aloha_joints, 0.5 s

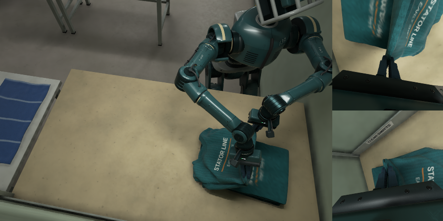R joints 107 41 -108 80 -92 53 73, 657 -223 1022, 56 15 -81, -38 -82 -42, 6. L joints 105 -11 -95 59 -74 92 45, 465 -122 1024, 1 1 -100, -42 -91 -2, 7. Torso joints 365. Base. Camera 809 -575 1934, -47 7 -88, 13 99 1
[1.841, -0.192, -1.653, 1.030, -1.291, 1.603, 0.783, 0.07, 1.869, 0.713, -1.882, 1.399, -1.603, 0.928, 1.281, 0.06, 0.365, 0.000, 0.000, 0.000]

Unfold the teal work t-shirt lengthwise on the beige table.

[1.834, -0.337, -1.646, 0.853, -1.294, 1.617, 0.709, 0.00, 1.886, 0.824, -1.896, 1.447, -1.618, 0.927, 1.270, 0.00, 0.365, -0.002, 0.016, 0.046]
